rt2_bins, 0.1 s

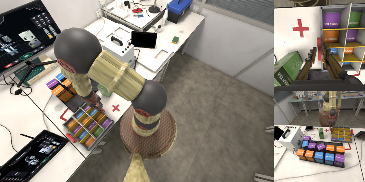R 414 56 94, 1 0 -100, 10 99 0, 22. Base. Camera 9 139 955, 23 -38 -89, -85 -53 0

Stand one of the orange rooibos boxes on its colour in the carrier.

0 130 127 138 128 128 128 136 128 128 128
